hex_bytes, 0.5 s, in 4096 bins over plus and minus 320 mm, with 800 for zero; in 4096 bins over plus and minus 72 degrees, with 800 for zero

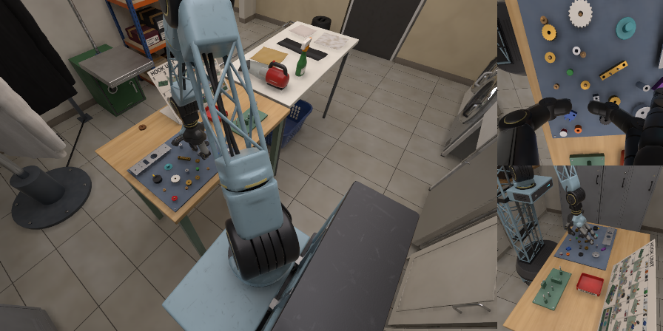R -229 794 657, 1 100 -1, -70 1 72, 25, tips 0 -26 158, 30 124 158, 0 23 160, -30 125 157. Base. Camera 863, 0 81 59, 100 0 0

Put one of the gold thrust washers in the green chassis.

81E8128447FD80B813D5B800800800800800800800800800800800800800800800
